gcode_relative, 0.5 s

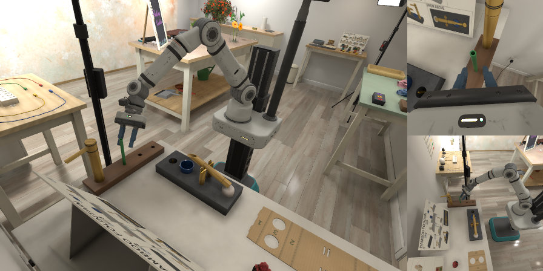R 714 -169 116, 61 30 -74, 45 -89 0, 36. Base. Camera 1109 433 647, -70 -44 -56, -58 81 10

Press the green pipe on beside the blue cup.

G91 G1 X24.6 Y13.7 Z-27.2 A0.1 B-0.6 C0.5 S30.7
